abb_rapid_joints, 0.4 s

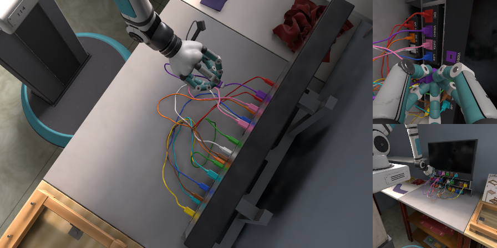R joints -13 44 127 9 -46 54, 634 100 255, 82 7 -57, 39 -80 46, 11, tips 0 -21 145, 8 -5 139, 7 8 140, -6 7 139, -20 4 143. Torso joints 875. Base. Camera 748 -245 1274, -11 19 -98, 85 53 1
MoveAbsJ [-12.6,43.6,127.1,8.9,-46.3,54.0], vmax, fine, tool0;
g_MoveTo 10.9;
Set_thumb [0.0,-20.5,144.9];
Set_index [8.2,-4.7,138.9];
Set_middle [6.6,8.0,140.0];
Set_ring [-5.7,7.5,138.9];
Set_little [-19.7,3.9,142.9];
Set_torso [875.2];
Set_base [0.0,0.0,0.0];

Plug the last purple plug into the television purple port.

MoveAbsJ [-11.0,48.3,117.0,8.8,-41.0,53.1], vmax, fine, tool0;
g_MoveTo 0.0;
Set_thumb [0.0,-10.6,139.5];
Set_index [7.0,-2.5,137.4];
Set_middle [3.9,5.3,137.8];
Set_ring [-3.6,5.1,137.1];
Set_little [-4.7,-2.5,136.4];
Set_base [0.1,0.0,0.0];
